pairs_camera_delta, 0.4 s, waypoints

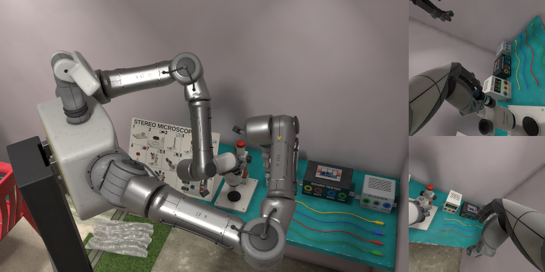R 226 81 1371, 6 78 62, 66 -50 57, 69, tips 12 8 134, 26 94 136, 7 94 135, -11 44 71. L 111 124 1591, 27 21 94, -89 44 16, 22, tips 15 -30 134, 26 -68 135, 6 -68 136, -11 -47 60. Base. Camera 1362, -7 -78 -62

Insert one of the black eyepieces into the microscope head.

R: position x=+0 y=+0 z=+0 rotation rx=+0.0 ry=+0.0 rz=+0.0 grip=+1 thumb thumb_x=+0 thumb_y=+0 thumb_z=+0 index index_x=+0 index_y=+0 index_z=+0 middle middle_x=+0 middle_y=+0 middle_z=+0 ring ring_x=+0 ring_y=+0 ring_z=+0 | L: position x=+0 y=+4 z=+3 rotation rx=+1.6 ry=+0.4 rz=-0.5 grip=-15 thumb thumb_x=+1 thumb_y=-17 thumb_z=-5 index index_x=-1 index_y=+8 index_z=-2 middle middle_x=+0 middle_y=+9 middle_z=-3 ring ring_x=+0 ring_y=+0 ring_z=+0 | base forward=+0 left=+0 turn_left=+0.0
